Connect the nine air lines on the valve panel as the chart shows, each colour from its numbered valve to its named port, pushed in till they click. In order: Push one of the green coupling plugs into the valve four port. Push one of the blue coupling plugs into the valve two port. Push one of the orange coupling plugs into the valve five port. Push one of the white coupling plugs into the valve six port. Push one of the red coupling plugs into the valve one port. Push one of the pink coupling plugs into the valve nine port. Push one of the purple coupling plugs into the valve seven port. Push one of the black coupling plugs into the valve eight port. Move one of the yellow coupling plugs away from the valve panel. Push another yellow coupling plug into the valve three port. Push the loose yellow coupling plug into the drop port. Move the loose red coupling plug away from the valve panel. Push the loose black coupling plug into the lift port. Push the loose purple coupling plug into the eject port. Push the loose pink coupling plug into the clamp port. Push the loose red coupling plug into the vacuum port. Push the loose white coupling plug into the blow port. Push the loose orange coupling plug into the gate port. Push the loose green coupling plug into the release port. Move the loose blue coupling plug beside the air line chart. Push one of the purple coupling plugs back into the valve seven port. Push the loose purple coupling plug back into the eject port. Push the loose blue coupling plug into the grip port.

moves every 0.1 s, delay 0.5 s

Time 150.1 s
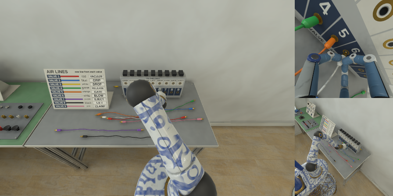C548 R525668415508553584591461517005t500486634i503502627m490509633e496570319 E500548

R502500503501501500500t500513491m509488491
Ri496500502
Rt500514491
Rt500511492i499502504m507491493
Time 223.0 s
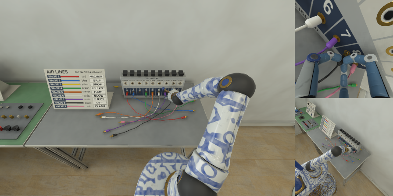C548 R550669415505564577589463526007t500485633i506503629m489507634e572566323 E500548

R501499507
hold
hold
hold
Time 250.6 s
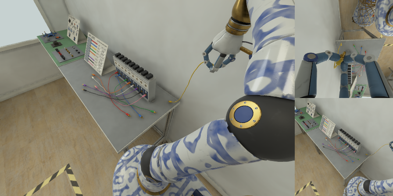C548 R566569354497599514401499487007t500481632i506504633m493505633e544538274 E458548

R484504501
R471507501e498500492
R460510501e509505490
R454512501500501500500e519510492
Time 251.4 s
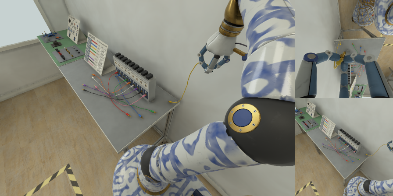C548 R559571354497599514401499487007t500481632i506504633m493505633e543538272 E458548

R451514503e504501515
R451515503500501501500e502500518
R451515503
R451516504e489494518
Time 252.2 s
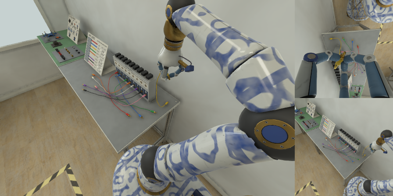C548 R519582356499599514401500489007t500481632i506504633m493505633e553543276 E458548

R451516503e466488511
R451515502e463489508
R450514500e459489505
R451513499500501502500e456490502
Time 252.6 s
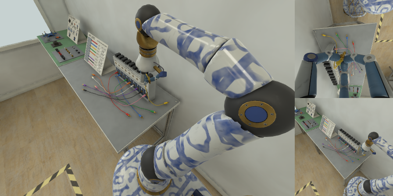C548 R499589357499599514401500489007t500481632i506504633m493505633e547540284 E458548

R452513498
R456512499
R465509499
R475506500
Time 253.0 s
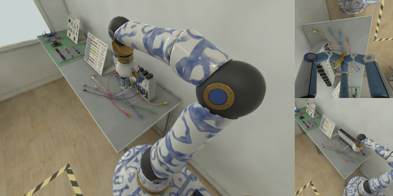C548 R478596358499599513400500490007t500481632i506504633m493505633e533535289 E458548

R488503500
hold
R500499500500500500500
hold
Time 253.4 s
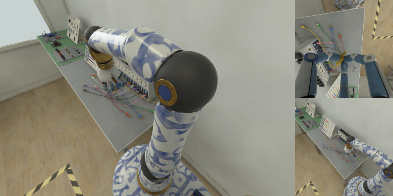C548 R459602358498599513400500491007t500481632i506504633m493505633e513531288 E458548

hold
hold
hold
hold
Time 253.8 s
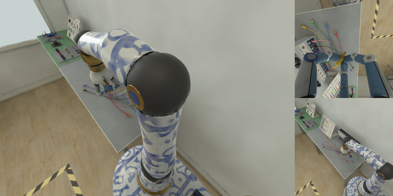C548 R452603358498599513400499491007t500481632i506504633m493505633e506531287 E458548

hold
hold
hold
hold
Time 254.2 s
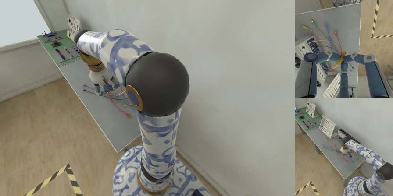C548 R452603358498599513400499491007t500481632i506504633m493505633e505531287 E458548

R507500490500504500500
R515501480500509500500
R522502471500512501500e552505508
R523502467500514500500
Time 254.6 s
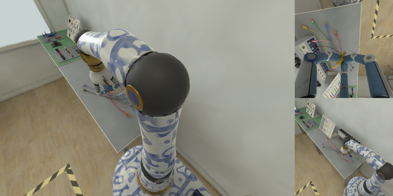C548 R452603358498599513400499491007t500481632i506504633m493505633e505531287 E458548

R524501464501515500500e550511503
R525502464500515500500e548514507
R526503465499515500500e544517510
R523503467499514499500e537517511
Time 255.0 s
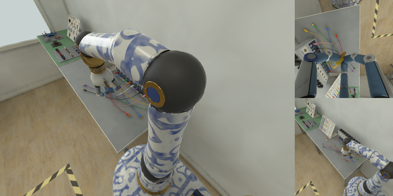C548 R455604354499599513400499497007t500481632i506504633m493505633e514531289 E458548

R518502472499511499500e528515511
R514501480499508499500e519512510
R508501489e510506507
R503501496499502499500e502502503
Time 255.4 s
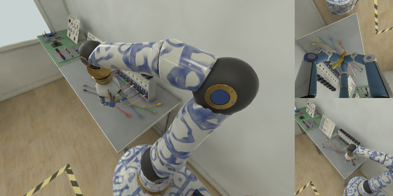C548 R465604339501599515402498518007t500481632i506504633m493505633e536536291 E458548

hold
hold
R500499500499500500500
hold
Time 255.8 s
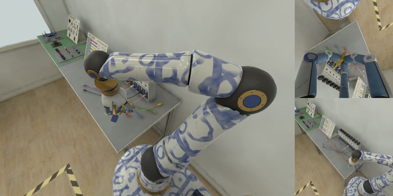C548 R473605328503599515406498533007t500481632i506504633m493505633e549542295 E458548

hold
hold
R492504497500507500500e491496503
R483509494499514500500e482492507
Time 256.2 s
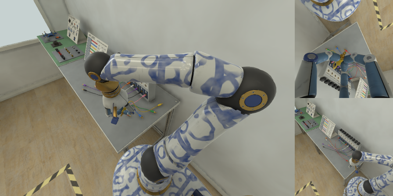C548 R474605327504599514406499535007t500481632i506504633m493505633e550543296 E458548

R476516495499520500500e473488509
R474522499499523500500e467487509
R472530505500526500500e458485503
R471536510500526501500e448483491
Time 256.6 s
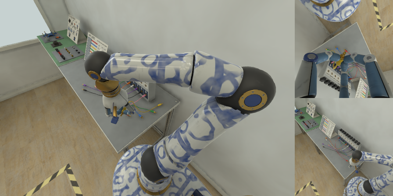C548 R474605327504599514406499535007t500481632i506504633m493505633e550543296 E458548

R472539513500526501500e438483478
R474540514500526501500e423486465
R475537517500526501500m509493492
R475535521501525501500e400510453
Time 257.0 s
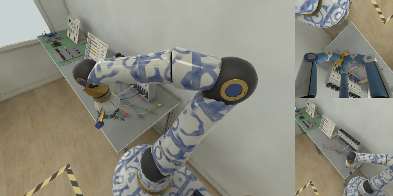C548 R465612325508599511419500558007t500481632i506504633m493505633e539539299 E458548

R475535526501525501500e406523473
R476538529501525501500t500508495e420530496
R477538530501525501500
R478537530501526501500
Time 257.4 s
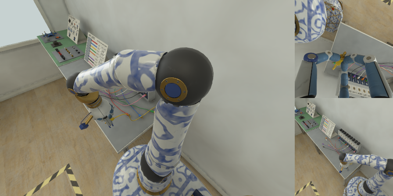C548 R454627330513599507447501585006t500481632i505505632m494505632e511531290 E458548

R478536530500526502500
R478535531500525502500
R478533534500525501500e461543527
R479531536501525501500e466546528
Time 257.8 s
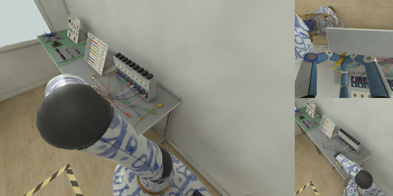C548 R444642339515599503481500598006t500481632i505505632m494505632e472539277 E458548

R479531538501525501500e470550529
R480530537501525501500e478548531
R482533533500523501500e486544532
R486536528500519502500
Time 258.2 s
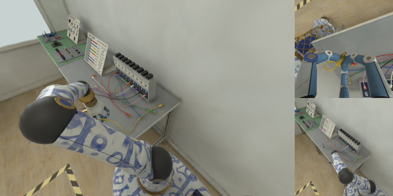C548 R434657351515599497518500598006t500482632i505505632m494505632e450556286 E458548

R492532518501513502500
R497525509501507502500
R500515503501503501500
hold
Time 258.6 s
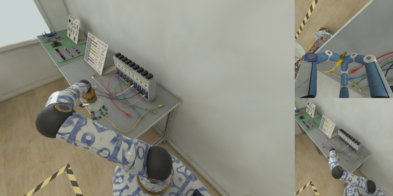C548 R425670366514599493552499586006t500482632i505505632m494505632e437576298 E458548

hold
R500499500500500501500
hold
R500500500
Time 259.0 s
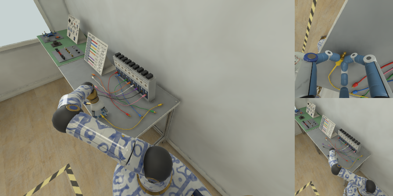C548 R421683374512599490568499574006t500482632i505505632m494505632e434589308 E458548

Rt500507497i492494494m507494494
Rt500503499i497498498m503498498
Rt500499500i501500500m499500500
Ri501501500m499501500
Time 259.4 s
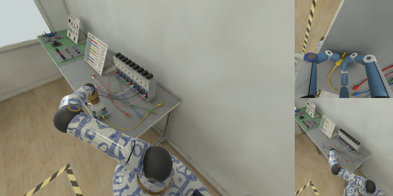C548 R421685375511599490568499573006t500482632i505505632m494505632e434590308 E458548

Rt500498500i502501500m498501500
Rt500498500
Rt500495500i505503500m495503500
Rt500494500i513506499m491505500
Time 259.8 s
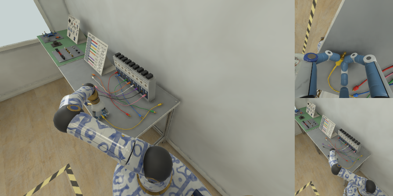C548 R421685375511599490569500573007t500481632i505505633m494505632e434590308 E458548

Rt500496500i511505500m491504500
Rt500500501i507503500m494502500
Rt500503500
Rt500505500
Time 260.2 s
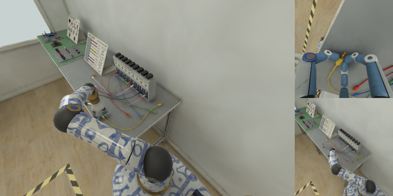C548 R421685375511599490569500573011t500479632i507506633m492507633e434590308 E458548

Ri500499500
Rt500502500
hold
hold
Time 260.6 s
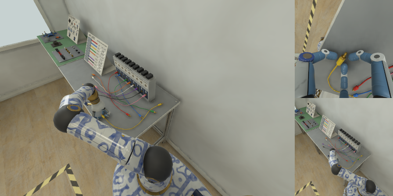C548 R421685375511599490569500573029t500474632i518511633m483511632e434590308 E458548

R500498500
R500488500
R501475500
R503462498
R506454497
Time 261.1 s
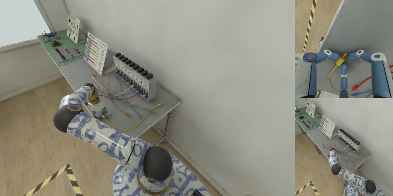C548 R421685375511599490569500573026t500479632i518511632m482511632e434590308 E458548

R508451495
R510451494e511471490
R511451494e513471490
R511451494e513474490
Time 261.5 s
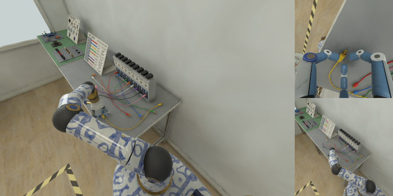C548 R421680374511599490568500573026t500479632i518510632m482511632e434587307 E458548

R511451493e513476490
R511451494e514478491
R510458495e512482494
R507466496e510486496
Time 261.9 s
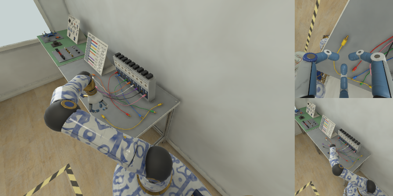C548 R424660373510599491569500573026t500479632i518510632m482511632e438575302 E458548

R504480497
R502493499
hold
hold
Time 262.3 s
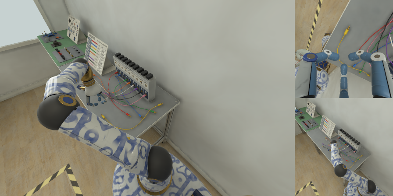C548 R429640370510599491569500573026t500479632i518510632m482511632e444564298 E458548

hold
hold
R500498500
R499494499502500500500
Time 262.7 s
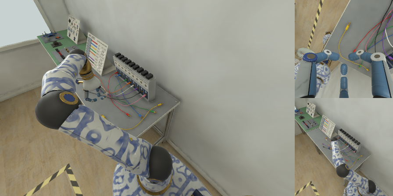C548 R431630369510599491569500573026t500479632i518510632m482511632e447560296 E458548

R498489498504500499500
R496482496506501499500
R495476495509501500500
R495469493511501501500
R496463491512502502500
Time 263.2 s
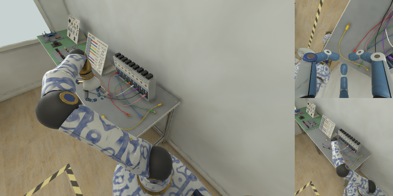C548 R431630369511599490569500573026t500479632i518510632m482511632e447561296 E458548

R497457489513502503500
R499454488514503504500
R501450486514504506500
R504448485514505508500
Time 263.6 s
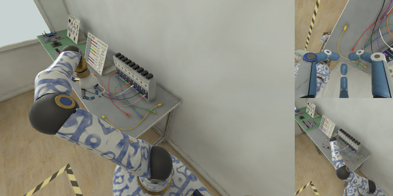C548 R430623367511599499569493572026t500479632i518510632m482511632e448558291 E458548

R508448485513505509500e530483468
R512450486511506511500e536482472
R517454489509507512500e540482478
R521459493507508513500e543483483
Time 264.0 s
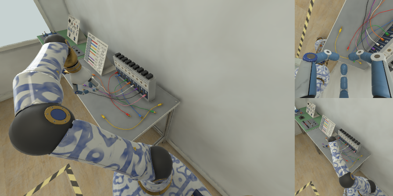C548 R428606364507598517572483567026t500479632i518510632m482511632e454551277 E458548

R524466498505508513500e544484490
R525475502503508513500e544485497
R524485507500508513500e543486504
R523495511497508512500e540488511
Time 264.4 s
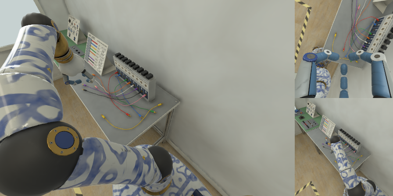C548 R431584358495593535579482558026t500479632i518510632m482511632e467544264 E458548

R520504515495508510500e536490517
R516513517494509508500e531492521
R512520518494508506500e525493523
R508525517494507504500e519495524
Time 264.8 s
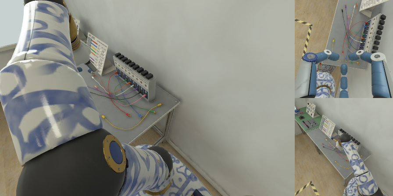C548 R440569357481588544588495548026t500479632i518510632m482511632e486537259 E458548

R505529516493507502500e513497525
R503532514493506501500e508498525
R500533512494505499500e504499523
R499531509495505498500e500500521
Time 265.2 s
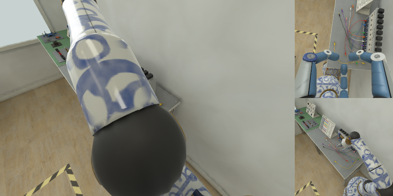C548 R448570362473587542592512536026t500479632i518510632m482511632e501532265 E458548

R498529508496505498500e497500518
R498526506497504498500e496500515
R498524504497503497500
R498519502498502497500
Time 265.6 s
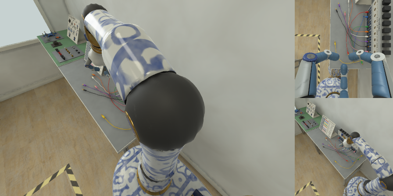C548 R451582369473590535595519526026t500479632i518510632m482511632e507531276 E458548

R498514502499501498500
R499510501499501499500
hold
R500501500
